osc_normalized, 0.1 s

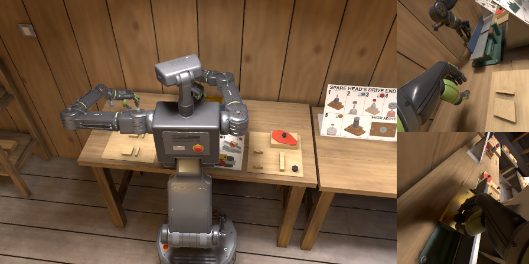R 501 -3 147, 1 5 -100, -9 -99 -5, 27, tips 15 25 124, 24 67 126, 6 67 125, -10 43 56, -22 42 51. L 401 352 168, 13 -23 -97, -48 84 -26, 24, tips 15 -27 124, 21 -66 126, 5 -66 125, -13 -67 121, -27 -68 110. Base. Camera -1079 -141 1501, 69 6 -72, 5 -100 -3

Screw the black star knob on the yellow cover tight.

[0.000, 0.000, 0.000, 0.001, 0.000, 0.055, 0.28, 0.003, -0.015, 0.000, -0.004, 0.011, 0.000, 0.001, 0.018, 0.001, 0.000, 0.000, 0.000, 0.000, 0.000, 0.000, 0.000, 0.000, 0.000, 0.000, 0.000, 0.000, 0.49, 0.000, 0.000, 0.000, 0.000, 0.000, 0.000, 0.000, 0.000, 0.000, 0.000, 0.000, 0.000, 0.000, 0.000, 0.000, 0.000, 0.000, 0.000]
